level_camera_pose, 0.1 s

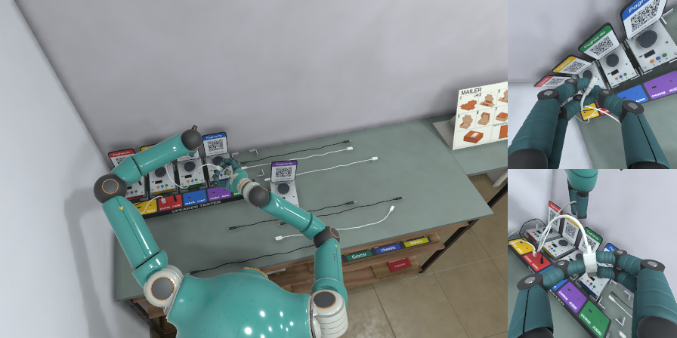R -145 1093 816, -64 26 72, 60 -41 68, 12, tips 0 -17 129, 12 12 131, -12 12 130. L -298 1086 897, -34 81 48, 83 50 -24, 0, tips 0 5 144, 12 -11 147, -12 0 144. Base. Camera 1388, -1 80 59, 100 1 0
R464773454436526572560459568012t500500500i500500500m500500500 L425771474466581548583550476000t500500500i500500500m500500500 B500500500

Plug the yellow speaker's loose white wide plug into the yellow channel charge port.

R452776452435533569551451571000t500505498i500496498m500496498 L416781476465585538579549463001t500488493i500514494m500505497
